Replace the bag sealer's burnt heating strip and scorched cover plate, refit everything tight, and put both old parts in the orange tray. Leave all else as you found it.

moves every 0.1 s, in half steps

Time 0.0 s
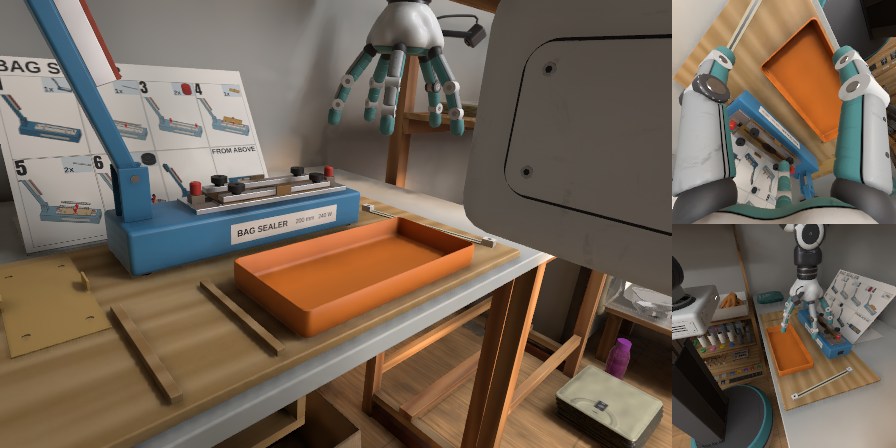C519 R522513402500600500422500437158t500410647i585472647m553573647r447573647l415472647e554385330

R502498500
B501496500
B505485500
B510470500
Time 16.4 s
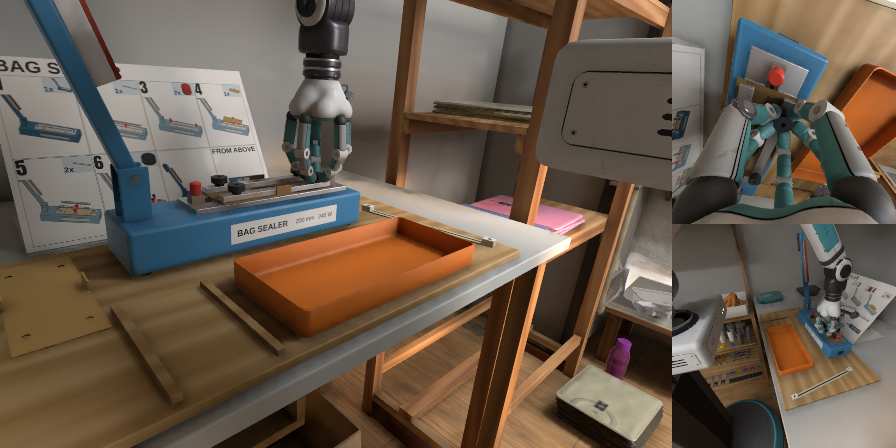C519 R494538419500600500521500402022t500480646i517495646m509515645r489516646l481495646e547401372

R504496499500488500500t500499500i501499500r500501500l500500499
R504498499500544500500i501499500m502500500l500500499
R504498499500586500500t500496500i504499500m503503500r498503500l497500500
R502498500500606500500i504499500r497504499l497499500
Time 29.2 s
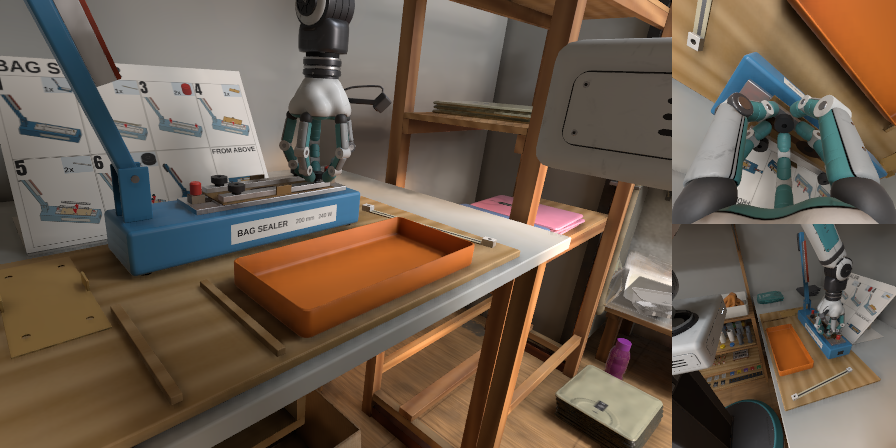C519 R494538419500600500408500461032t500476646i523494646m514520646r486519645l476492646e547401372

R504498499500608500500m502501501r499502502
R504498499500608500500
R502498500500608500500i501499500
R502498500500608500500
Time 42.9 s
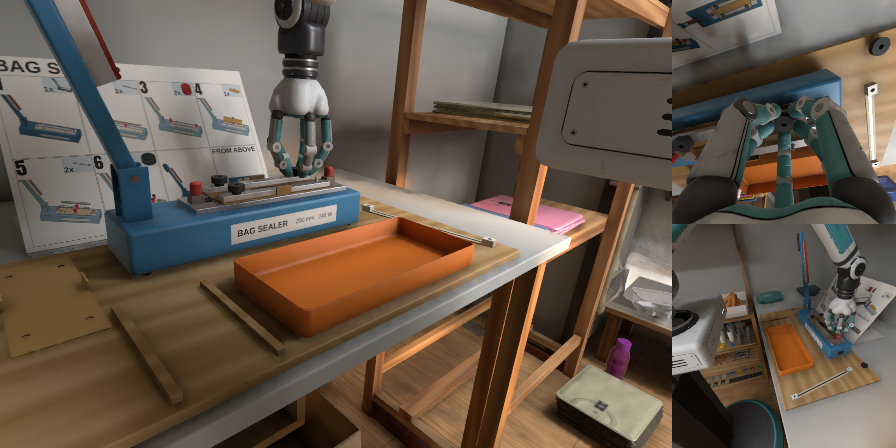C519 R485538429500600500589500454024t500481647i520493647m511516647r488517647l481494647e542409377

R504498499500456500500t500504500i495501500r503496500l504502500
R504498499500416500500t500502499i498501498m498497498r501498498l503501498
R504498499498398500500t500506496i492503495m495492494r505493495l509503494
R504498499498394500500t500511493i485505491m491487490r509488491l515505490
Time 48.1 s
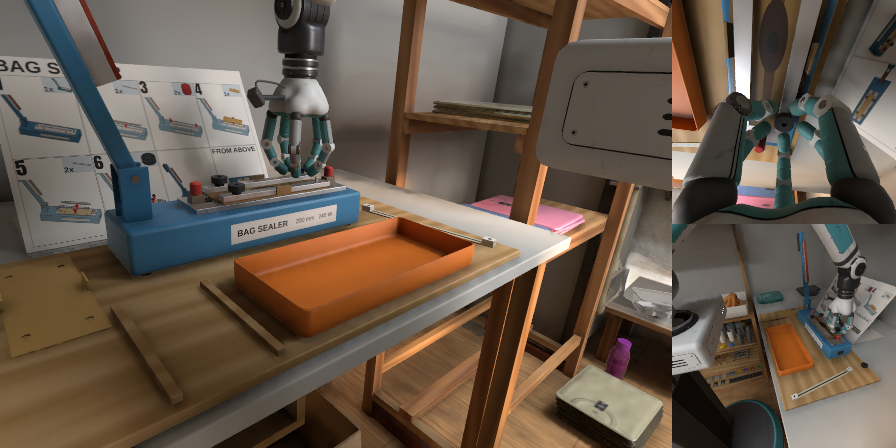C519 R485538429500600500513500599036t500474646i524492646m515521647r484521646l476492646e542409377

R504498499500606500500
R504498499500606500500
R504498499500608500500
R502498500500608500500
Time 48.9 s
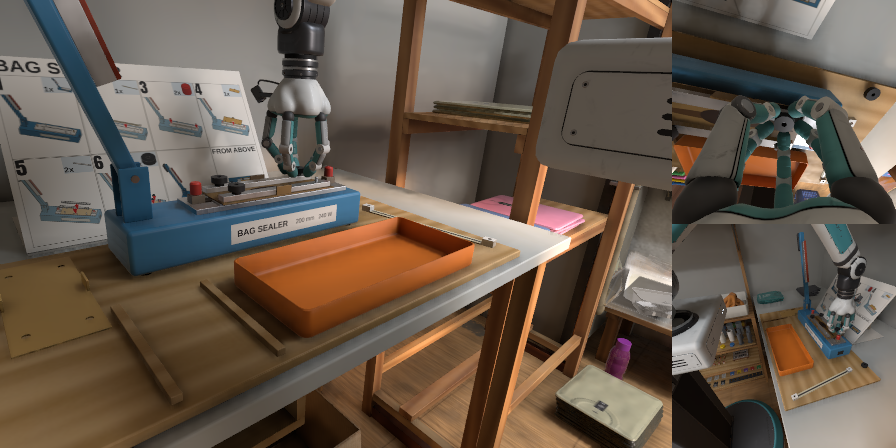C519 R485538429500600500600500496026t500479646i520493646m512517647r487517646l480494647e542409377

R502498501500516502500t500505500i496501500m497496500r503497500l505501500
R502498501500502500500i496501500r502497500l504501500
Rt500501499i498501499m499499499r502498499l502501499
Rt500506496i492503495m495493494r507490494l509503494
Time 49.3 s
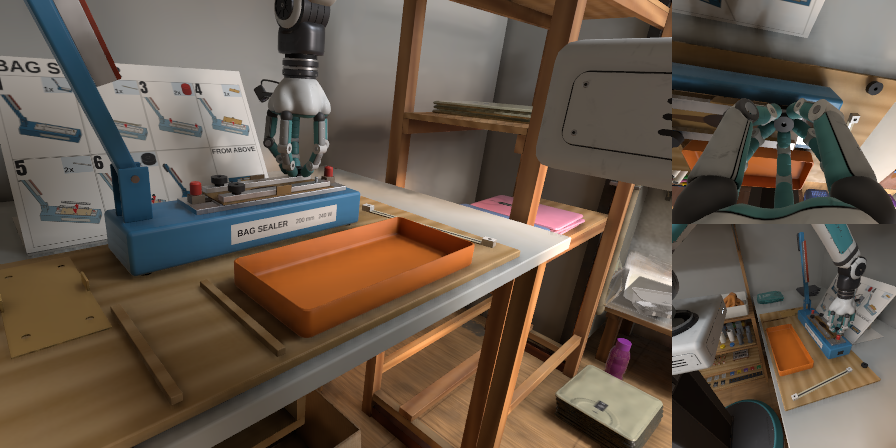C519 R485538429500600500600500494022t500481647i518494647m511515647r489515647l482494647e542409377

R504498499500482500500t500509494i489504493m493490492r509488491l512504492
R502498500500442500500t500508496m494491494r508489493l510503494
R502496500500408500500i491503496m495492496r507491494
R502496500500394502500i491503495m494492495r508490493l510504495
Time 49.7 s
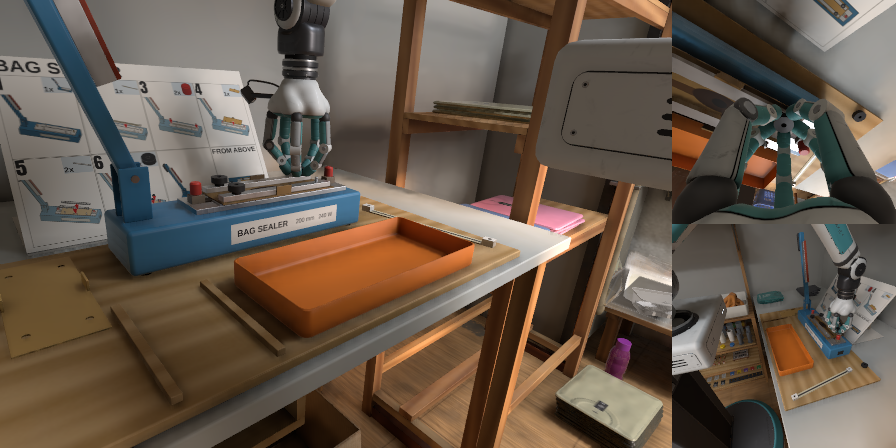C519 R485538429500600500592500540019t500482646i517494646m510514646r490514646l484494645e542409377

R502496500500392502500t500509495i489504494m493490494r509488492l511504494
R504496499500392500500t500510495i487504493m492489493r509487491l512505493
R502496500500392500500i488504493m493489493
R502496500500392500500
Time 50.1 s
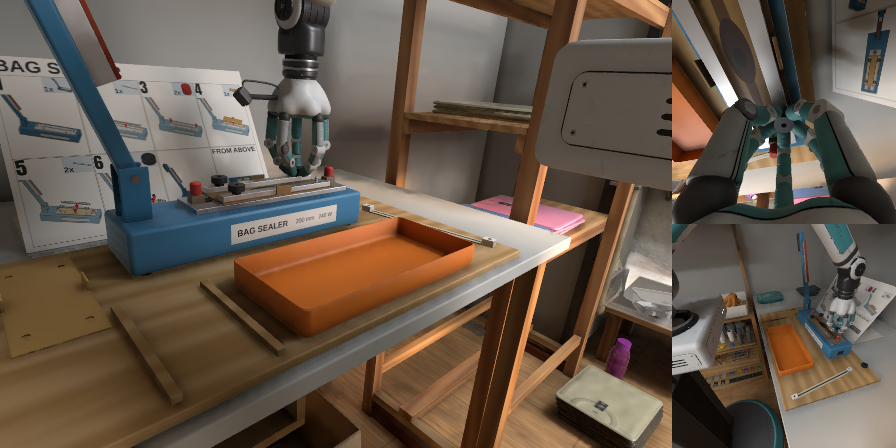C519 R485538429500600500535500594019t500482646i517494645m510514645r490514646l484495645e542409377

R504496499500392500500t500509495r509488492
R504496499500392500500
R504496499498392500500
R504496499500392500500
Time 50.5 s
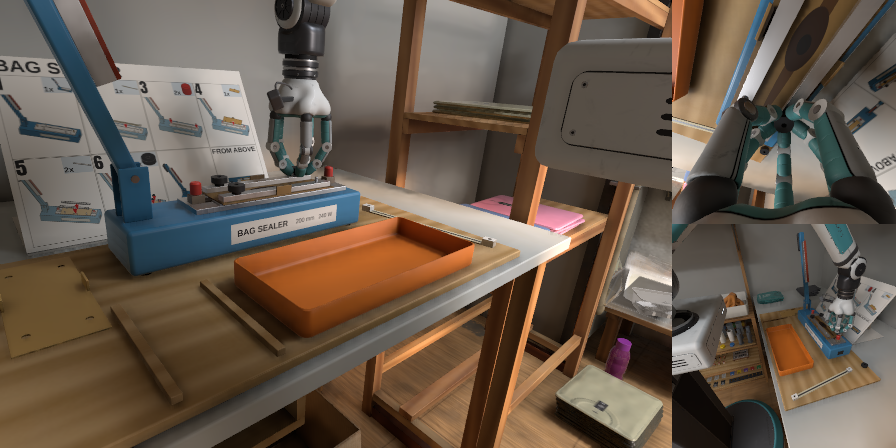C519 R485538429500600500458500591019t500482646i517494645m510514645r490514646l484495645e542409377

R504496499500392500500
R504496499500392500500
R504496499500392500500
R504496499500392500500
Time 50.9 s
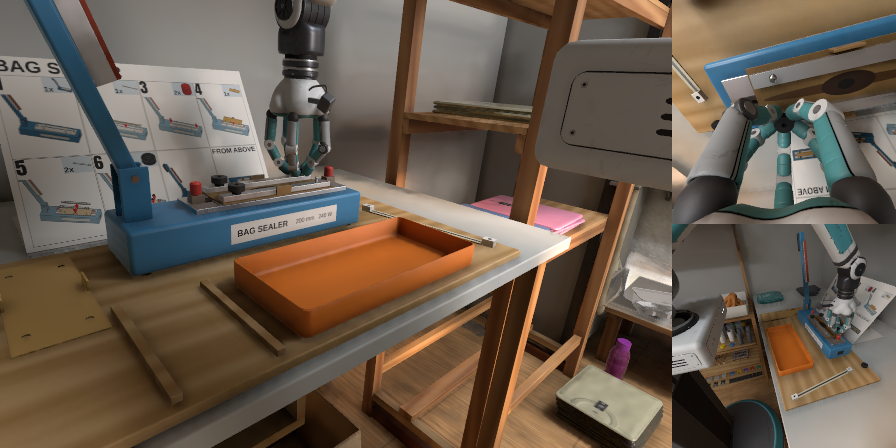C519 R485538429500600500406500533019t500482646i517494645m510514645r490514646l484495645e542409377

R504496499500392500500
R504496499500392500500
R504496499500392500500
R504496499500392500500
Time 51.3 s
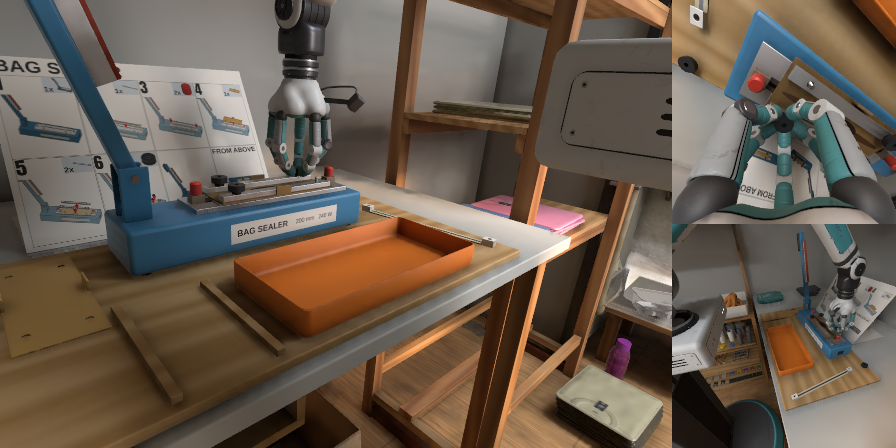C519 R485538429500600500410500456019t500482646i517494645m510514645r490514646l484495645e542409377

R504496499500392500500
R504496499500392500500i489505494m493490493r509487491l512504493
R504496499500392500500
R504496499500392500500t500506497i493503496m495493496r506491495l508503496
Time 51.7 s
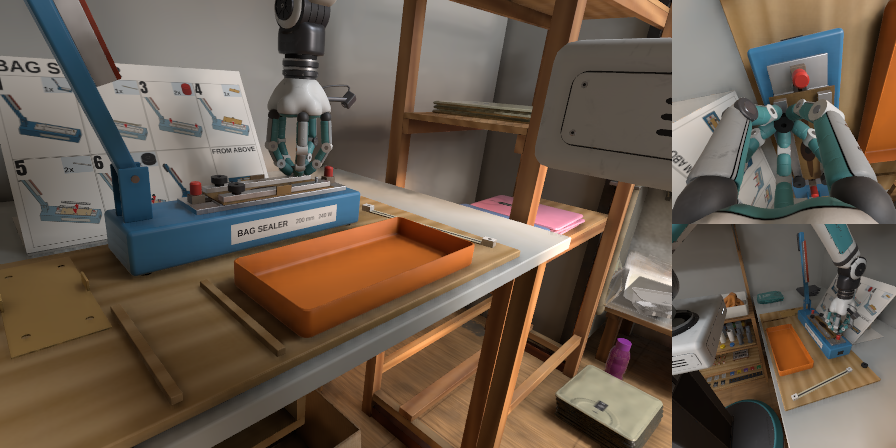C519 R485538429500600500469500405019t500482646i517495645m509514645r490514646l484495645e542409377

R504496499500392500500t500501499i498500499m499498499r502498499l502501499
R504496499500402500500t500499500i500499500m501500500r500501500l500501500
R502496500500440500500i501500500m501501500l499500500
R502498500500488500500i501500500r500501500
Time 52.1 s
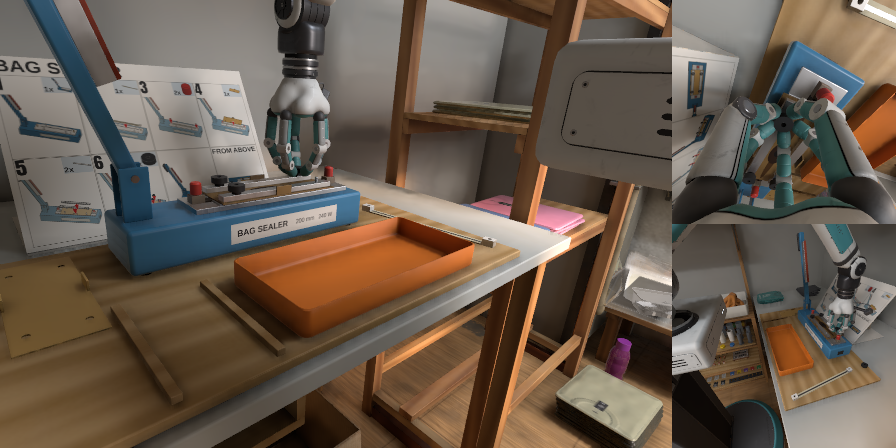C519 R485538429500600500524500403023t500480646i518494646m510515646r488516647l482494646e542409377

R502498500500546502500t500500499m501501499l499500499
R504498499500588502500t500497499i503499499m502503499r498503499l497499499
R504498501500606500500t500494500i506498500m504504501r496505500l495498500
R502498501500608498500i506498500m504504501l494498501
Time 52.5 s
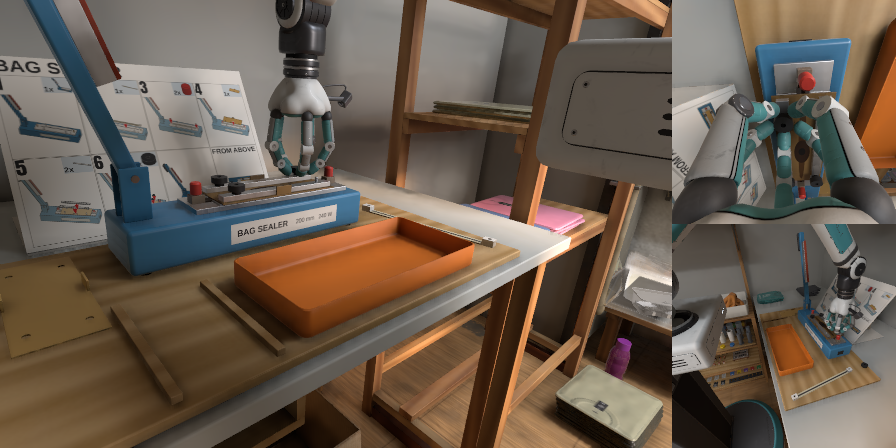C519 R485538429500600500462500407030t500476646i522493645m513518646r487519646l479493646e542408377

R502498500500608500500i504499501m503503501
R502498500500608500500t500499501l498499501
R504498499500608500500
R502498500500608500500
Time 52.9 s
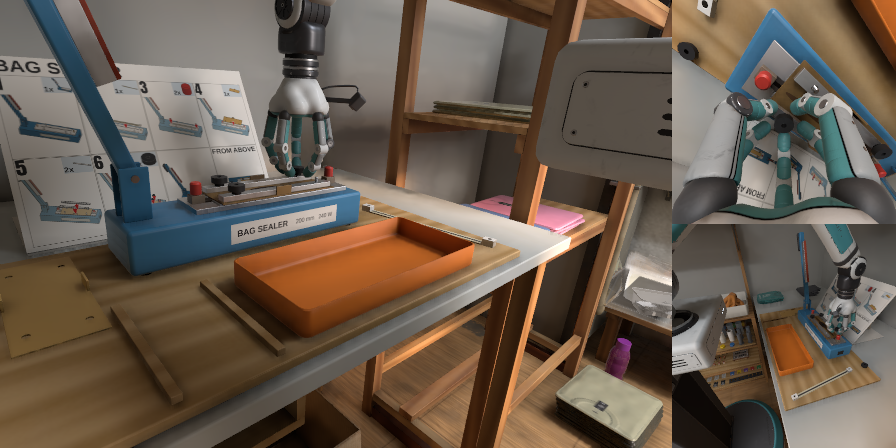C519 R485538429500600500407500462035t500474647i525492646m515520646r485521647l475492647e542409377

R502498500500608500500
R502498500500608500500
R504498499500608500500
R504498499500608500500
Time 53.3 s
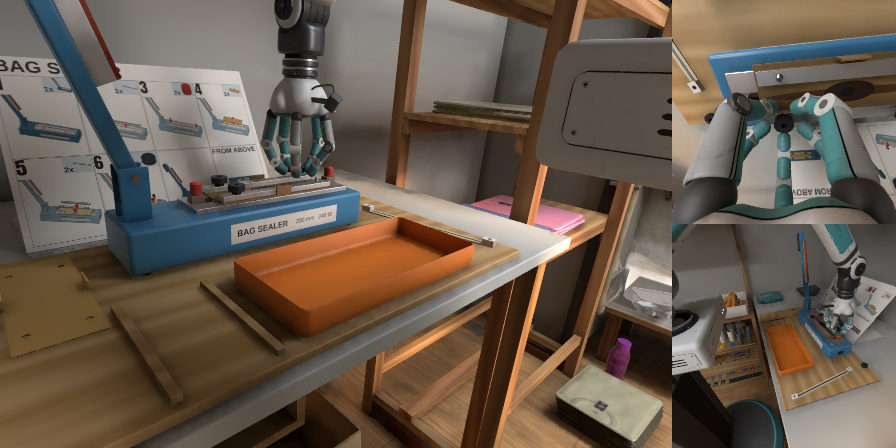C519 R485538429500600500408500540035t500474647i525492646m515520646r485521647l475492647e542409377

R502498500500608500500
R502498501500608500500
R502498500500608500500
R504498499500608500500
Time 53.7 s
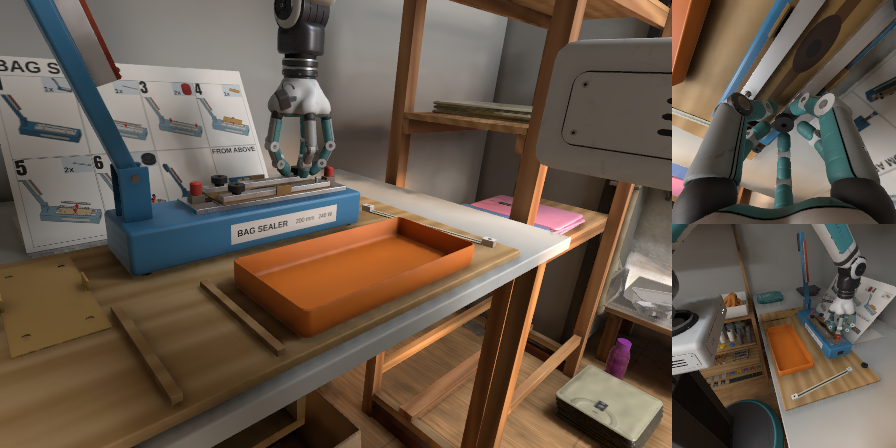C519 R485538429500600500465500594035t500474647i525492646m515520646r485521647l475492647e542409377

R504498499500606500500
R504498499500608500500
R502498500500608500500
R502498500500608500500
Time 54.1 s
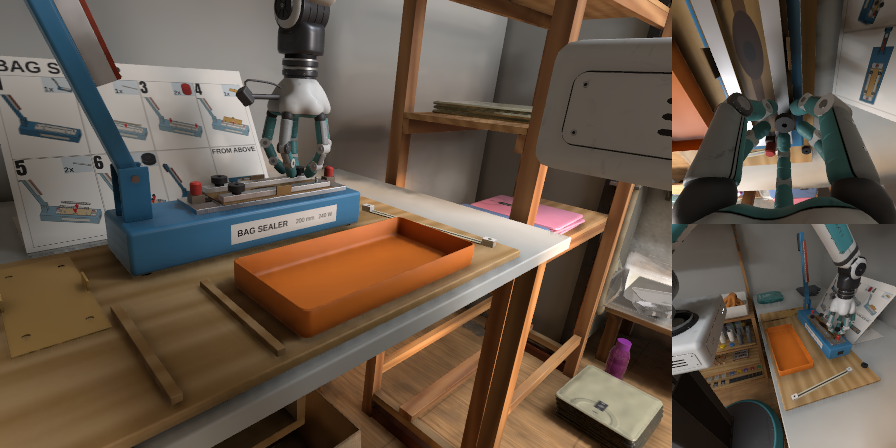C519 R485538429500600499542500591035t500474647i525492646m515520646r485521647l475492647e542409377

R502498501502608500500
R504498501502608500500
R504498499500608502500
R504498499500608502500
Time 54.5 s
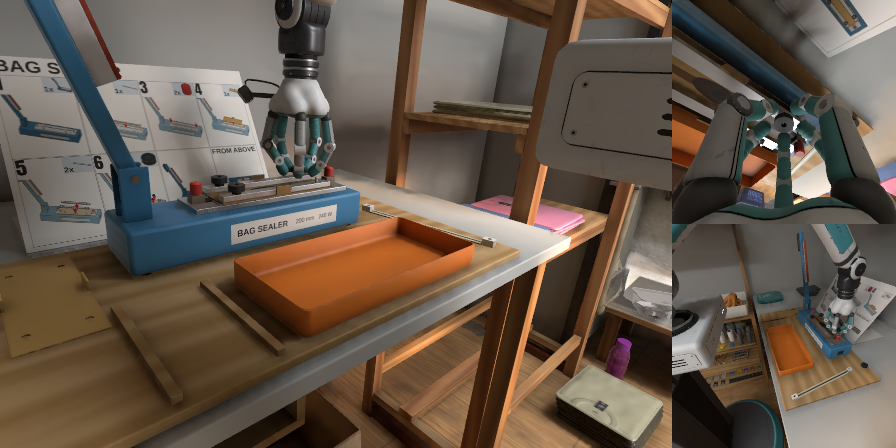C519 R485538429500600500594500533035t500474647i525492646m515520646r485521647l475492647e542409377

R502498500500608500500t500502500r501499500l502501500
R502498500500608500500t500505500i496501501m498497501r503496500l505502500
R502498500500604500500t500505500i493502501m495494501
R504496499500572500500t500505500i496501500m497496500r503496500l505502500
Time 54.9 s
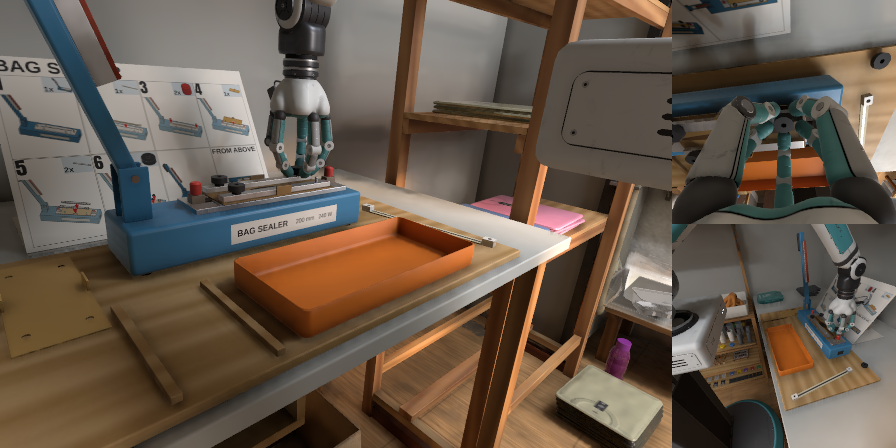C519 R485538429500600500591500459027t500479647i521493647m513517647r487518647l479493647e542409377

R502496500500526500500t500505500i494502500m496495500r503495500l505502500
R502498500500470500500t500505500i495502500r503496500l505501500
R504498499500422500500t500503498i494502498m497495498r503496498l504501498
R504498499500398500500t500506495i490503494m494490493r506493494l509503494
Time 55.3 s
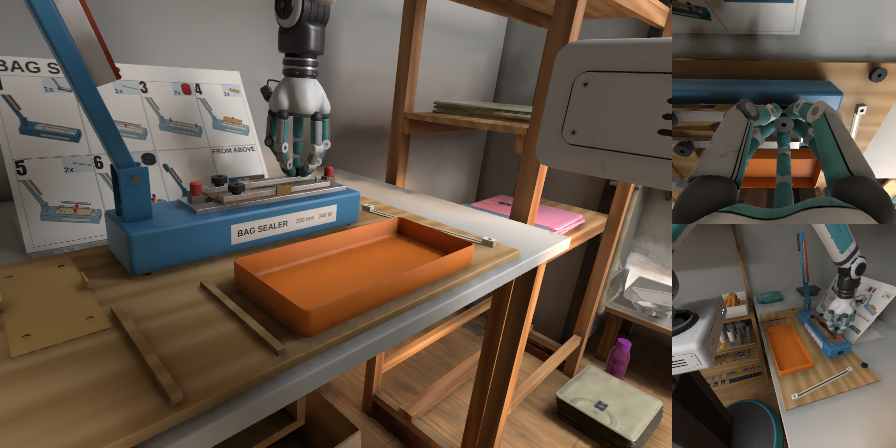C519 R485538429500600500599500489021t500481647i517494647m510515647r489515647l483494647e542409377

R504500499500392500500t500509494i488504492m492487491r508490492l512505492
R502498500500392500500i488504492r507491493
R502496500500392500500t500510495
R502496500500390502500i488504493m493488492l512505493
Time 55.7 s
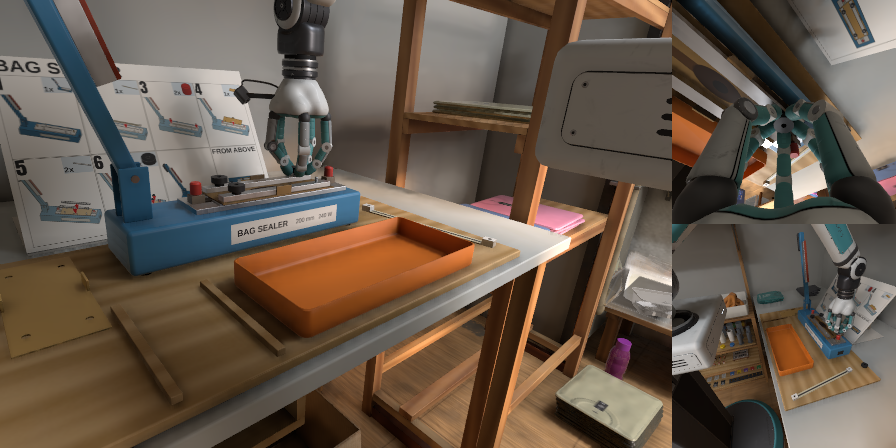C519 R485538429500600500577500564019t500482646i516495646m509514646r490514645l484494646e542409377

R504496499499390502500
R504496499498392500500m494487492
R504496499500392500500
R504496499500392500500
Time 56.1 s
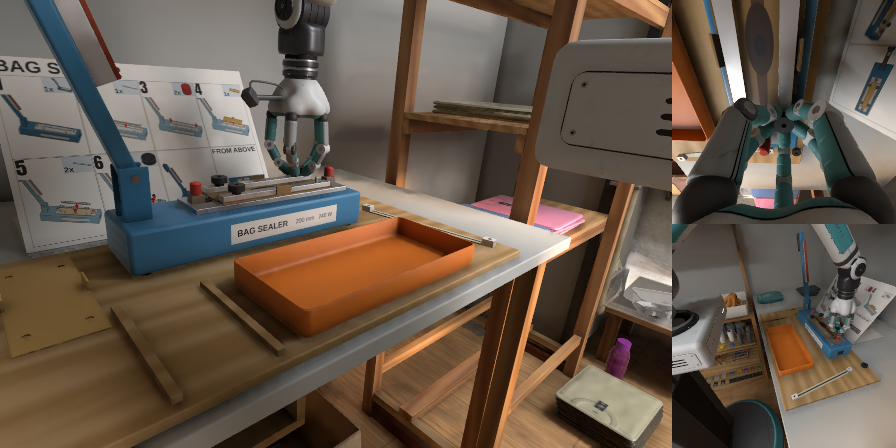C519 R485538429500600500508500600019t500482646i516495646m510515646r490514645l484494646e542409377

R504496499500392500500
R502496500500392500500
R504496499500392500500m493486492l511506493
R504496499500392500500
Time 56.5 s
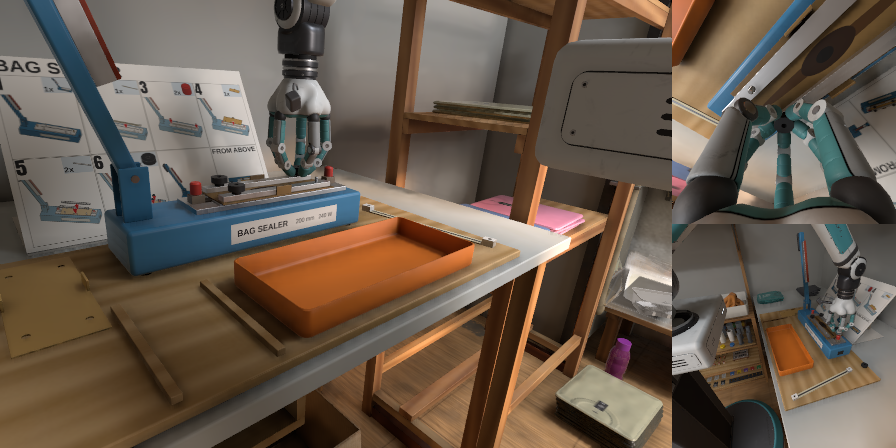C519 R485538429500600500434500576019t500482646i516495646m510515646r490514645l484495646e542409377

R504496499500392500500
R504496499500392500500
R504496499500392500500
R504496499500392500500
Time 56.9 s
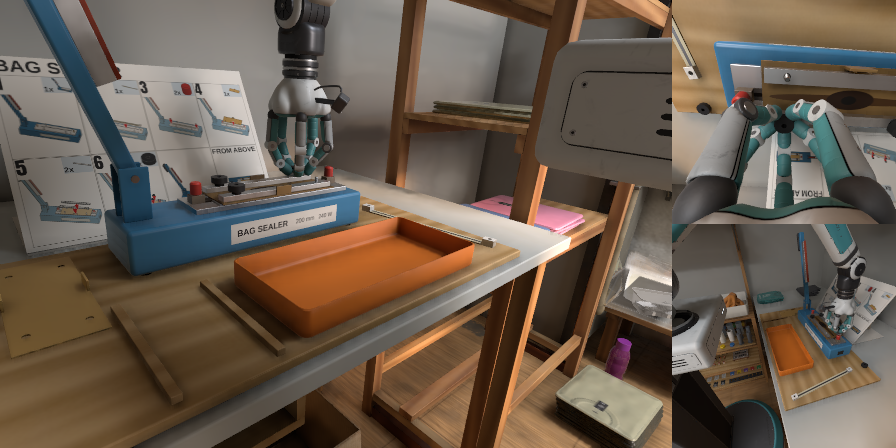C519 R485538429500600500400500506019t500482646i516495646m510515646r490514645l484495646e542409377

R504496499500392500500
R504496499500392500500
R504496499500392500500
R504496499500392500500
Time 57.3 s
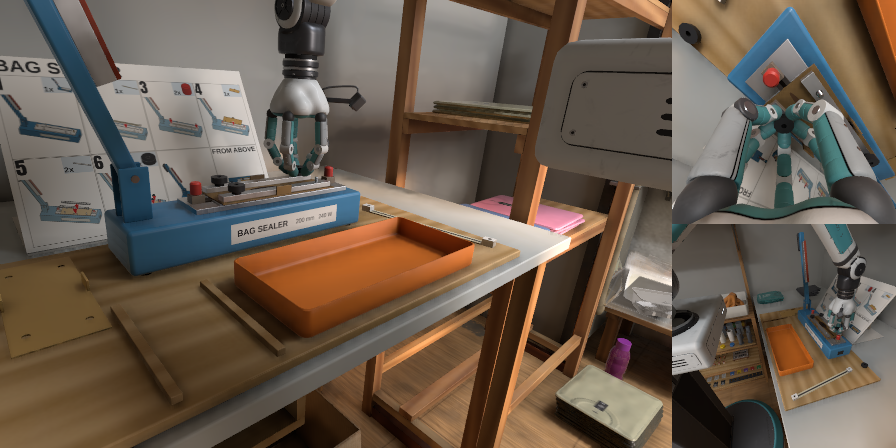C519 R485538429500600500426500433019t500482646i516495646m510515646r490514645l483495646e542408377

R504496499500392500500m494485491r506490494
R504496499500392500500t500508496m494486492l511504494
R504496499500392500500t500504498i494502497m497493496r503495497l505502497
R504496499500392500500t500500499i500501500m500501500r500501500l500501500
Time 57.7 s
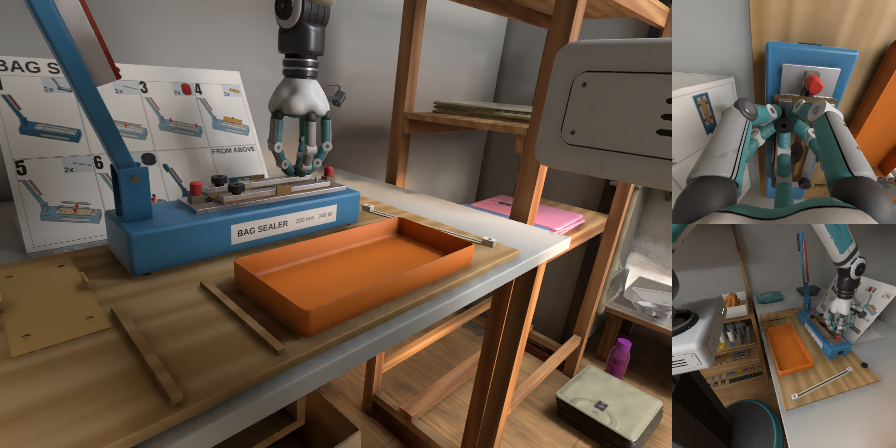C519 R485538429500600500496500400020t500481646i516494646m510514646r489514645l483494646e542408377

R504496499500416500500t500499500i501500500l499500500
R502496500500458500500m501501500r500501500
Ri501500500r500501500
Rt500499500i501499500m502501500r499501500l499501500
Rt500495500i506498500m504504500r497504500l495499500
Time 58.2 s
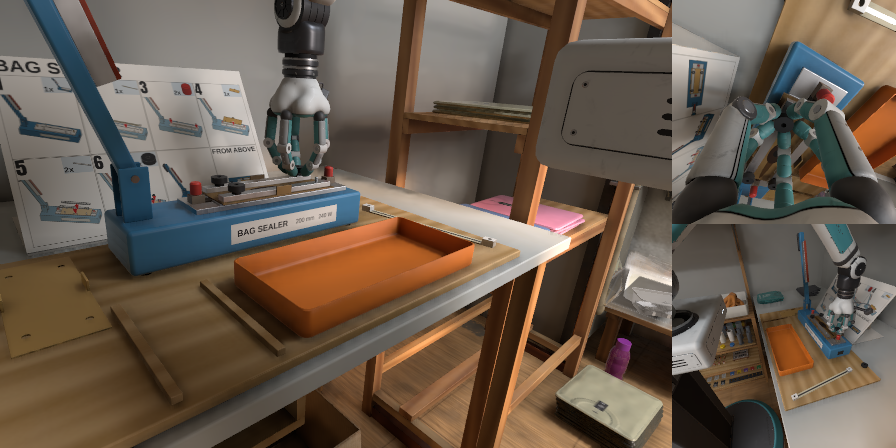C519 R485538429500600500524500403024t500480646i518494646m511516646r489516646l481494646e542409377

Rt500493500r497504500l493499500
Rt500495500m503504500l495498500
Rt500498500r498503500
R504498501500524500500i502500500r499502500
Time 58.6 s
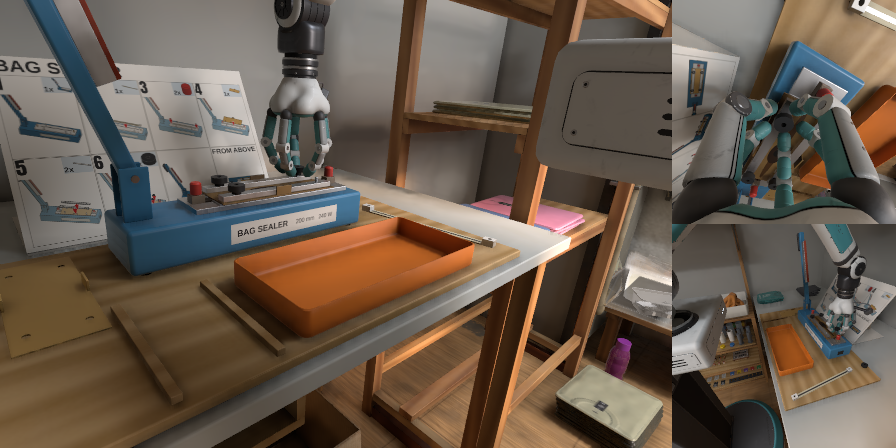C519 R485538429500600500524500403034t500474646i524492646m514521646r486520646l476492646e542409377

R504498501500566500500r499501500
R502498500500596500500m501500500r499501501
R502498500500606500500
R502498500500608500500
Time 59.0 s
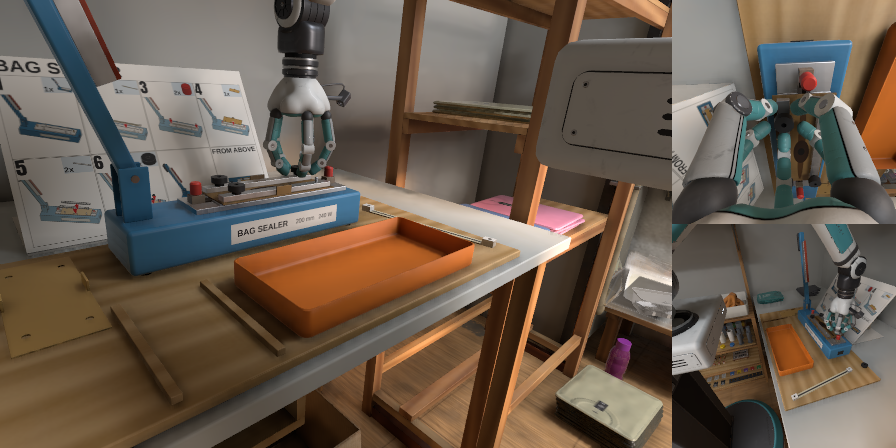C519 R485538429500600500464500407036t500474646i525492646m515521646r485521646l476492646e542409377

R504498499500608500500
R504498499502608500500
R502498500502608500500
R502498500500608500500
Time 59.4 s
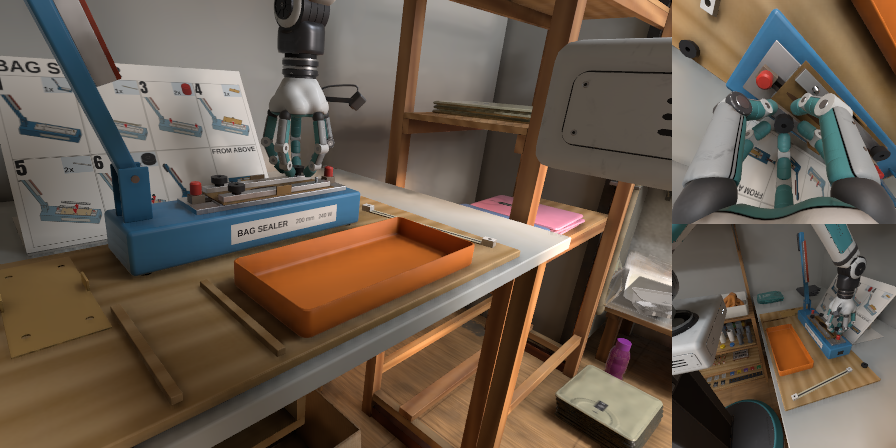C519 R485538429501600500408501460036t500474646i525492646m515521646r484522647l476492646e542409377

R502498500500608500500
R504498499500608500500
R504498499500608502500
R502498500500608502500
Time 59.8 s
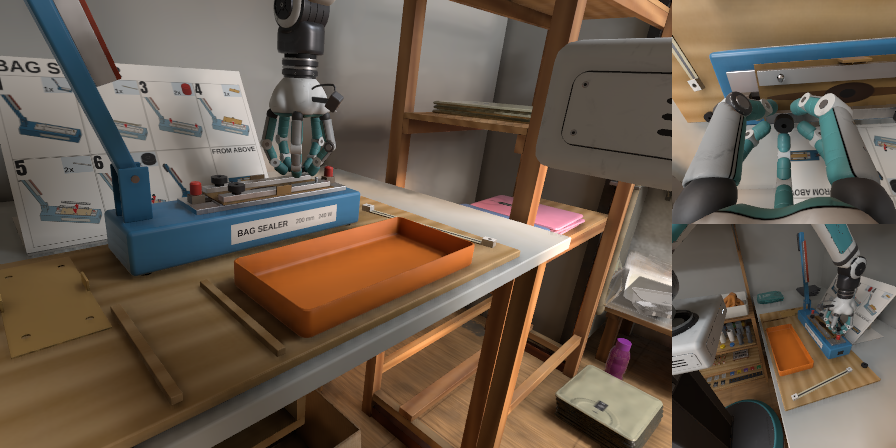C519 R485538429500600500407500538036t500474646i525492646m515521646r484522647l476492646e542408377

R502498501500608500500
R502498500500608500500
R504498499500608500500
R504498499500608500500
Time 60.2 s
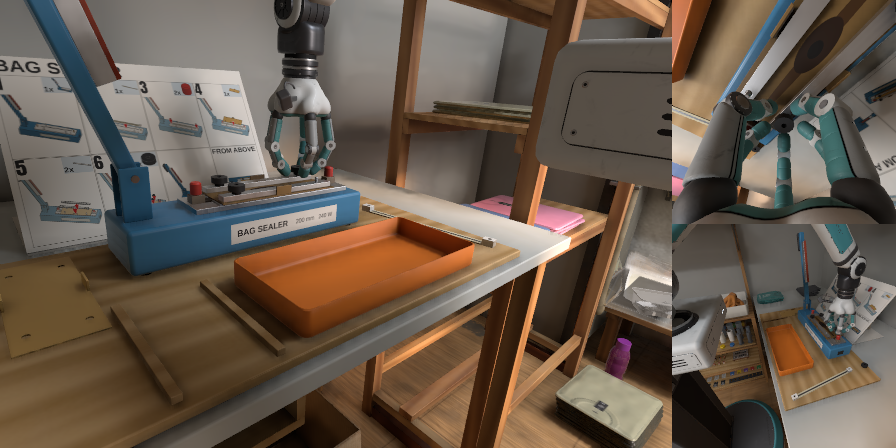C519 R485538429500600500462500593036t500474646i525492646m515521646r484522647l476492646e542409377

R502498501500608500500
R502498500500608500500
R504498499500608500500
R504498499500608500500
